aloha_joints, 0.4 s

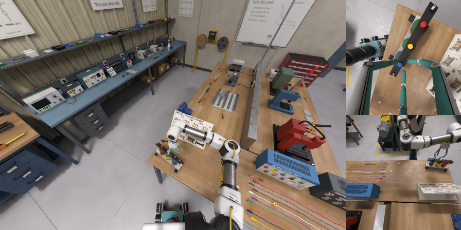R joints 86 28 -84 95 -94 94 -73, 490 -17 212, 1 0 -100, 76 -65 1, 32, tips 0 -22 200, 20 11 200, -19 11 200. Torso joints 491. Base. Camera 58 -6 1137, 68 -1 -73, -2 -100 0
[1.505, 0.486, -1.469, 1.658, -1.637, 1.645, -1.268, 0.18, 0.000, -0.022, 0.200, 0.020, 0.011, 0.200, -0.019, 0.011, 0.200, 0.491, 0.000, 0.000, 0.000]

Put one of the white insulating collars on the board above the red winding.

[1.462, 0.787, -1.464, 1.980, -1.638, 1.633, -1.247, 0.18, 0.000, -0.022, 0.200, 0.019, 0.011, 0.200, -0.019, 0.011, 0.200, 0.491, 0.000, 0.000, 0.000]
